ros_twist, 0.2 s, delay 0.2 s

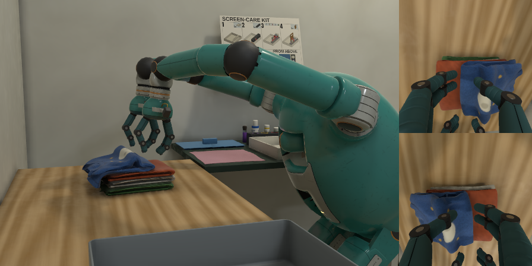R 596 -167 127, 13 6 -99, -98 -14 -14, 30, tips 0 -24 145, 12 23 147, -12 23 147. L 574 -50 127, 15 -1 -99, 98 14 14, 30, tips 0 24 145, 12 -23 147, -12 -23 147. Base. Camera 768 1223 357, -25 -96 -14, -97 26 0

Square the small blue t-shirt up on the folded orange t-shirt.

right_twist: {linear: {x: 0.027, y: 0.011, z: -0.021}, angular: {x: 0.04, y: -0.09, z: 0.00}}
right_gripper: {position: 0.018}
right_thumb: {thumb_x: 0.000, thumb_y: 0.000, thumb_z: 0.000}
right_index: {index_x: 0.000, index_y: -0.005, index_z: 0.000}
right_middle: {middle_x: 0.000, middle_y: 0.000, middle_z: 0.000}
left_twist: {linear: {x: 0.024, y: -0.004, z: -0.021}, angular: {x: -0.02, y: -0.09, z: 0.00}}
left_gripper: {position: 0.016}
left_thumb: {thumb_x: 0.000, thumb_y: -0.010, thumb_z: -0.003}
left_index: {index_x: 0.000, index_y: 0.008, index_z: -0.002}
left_middle: {middle_x: 0.000, middle_y: 0.006, middle_z: -0.002}
cmd_vel: {linear: {x: 0.000, y: 0.000}, angular: {z: 0.00}}
